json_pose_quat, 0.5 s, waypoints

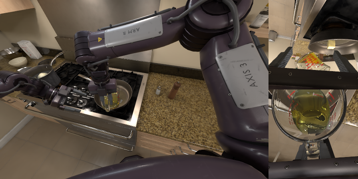R 407 75 1154, -21 1 -98, -6 -100 0, 23. L 478 239 1093, -8 -76 -64, 99 -10 0, 100. Base. Head -10 49. Camera 134 -10 1544, 65 -12 -75, -17 -98 0
{"right": {"position": [0.407, 0.075, 1.154], "rotation": [0.002, -0.994, 0.030, 0.108], "gripper": 0.023}, "left": {"position": [0.478, 0.239, 1.093], "rotation": [0.282, 0.673, 0.608, -0.314], "gripper": 0.100}, "base": [0.000, 0.000, 0.000], "head": [-0.175, 0.851]}

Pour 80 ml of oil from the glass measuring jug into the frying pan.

{"right": {"position": [0.406, 0.074, 1.155], "rotation": [0.003, -0.996, 0.030, 0.084], "gripper": 0.000}, "head": [-0.178, 0.850]}
